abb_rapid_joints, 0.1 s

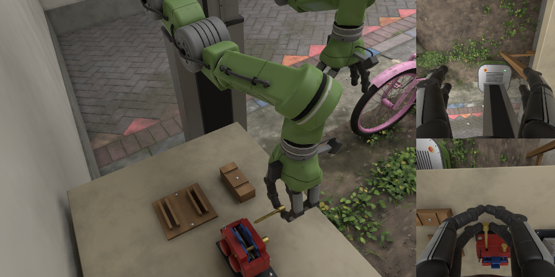R joints -9 38 17 49 130 130 137, 642 -125 79, 0 -5 -100, 100 6 -1, 0, tips 18 -7 146, 18 6 146, -18 12 146, -18 -12 146. L joints -11 -33 90 56 120 147 -139, 441 130 127, 0 0 -100, 0 -100 0, 126, tips 18 74 147, 18 -74 147, -18 -74 147, -18 74 147. Torso joints 773. Base. Camera 953 -360 613, -71 21 -67, 38 92 -11
T_ROB_R: MoveAbsJ [-8.6,37.7,16.8,48.5,130.0,130.2,137.3], vmax, fine, tool0;
T_ROB_R: g_MoveTo 0.0;
T_ROB_R: Set_thumb [18.4,-7.3,146.0];
T_ROB_R: Set_index [18.4,5.8,146.0];
T_ROB_R: Set_middle [-18.4,12.5,146.3];
T_ROB_R: Set_ring [-18.4,-12.4,146.3];
T_ROB_L: MoveAbsJ [-10.6,-33.1,89.8,55.7,120.5,147.2,-138.9], vmax, fine, tool0;
T_ROB_L: g_MoveTo 126.1;
T_ROB_L: Set_thumb [18.4,74.0,146.6];
T_ROB_L: Set_index [18.4,-74.1,146.5];
T_ROB_L: Set_middle [-18.4,-74.1,146.5];
T_ROB_L: Set_ring [-18.4,74.1,146.5];
Set_torso [773.5];
Set_base [0.0,0.0,0.0];

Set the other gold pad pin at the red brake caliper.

T_ROB_R: MoveAbsJ [-8.4,36.9,17.1,49.2,129.5,129.7,136.8], vmax, fine, tool0;
T_ROB_R: g_MoveTo 0.2;
T_ROB_R: Set_thumb [18.4,-4.3,144.9];
T_ROB_R: Set_index [18.4,2.6,144.7];
T_ROB_R: Set_middle [-18.4,7.4,144.4];
T_ROB_R: Set_ring [-18.4,-6.7,144.4];
T_ROB_L: MoveAbsJ [-10.6,-33.2,89.8,55.7,120.5,147.2,-138.9], vmax, fine, tool0;
